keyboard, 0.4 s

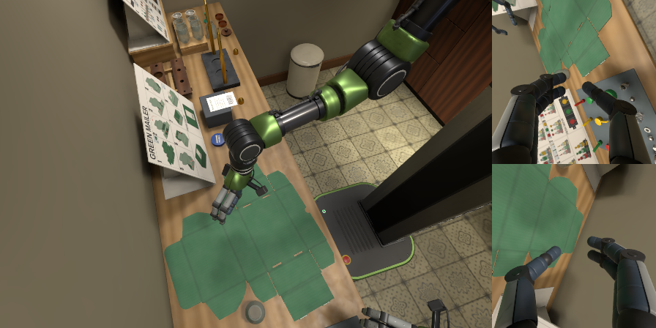R -85 655 200, -38 67 -64, -34 -74 -57, 39, tips 0 -29 145, 12 28 146, -12 28 146. L 256 660 -49, -68 67 31, 61 74 -28, 24, tips 0 21 146, 12 -20 147, -12 -20 147. Base. Camera 1619, -3 88 47, 100 4 0

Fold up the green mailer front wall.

R> d1 s1 L> d1 s2 x1 B 2 -47 -0.6
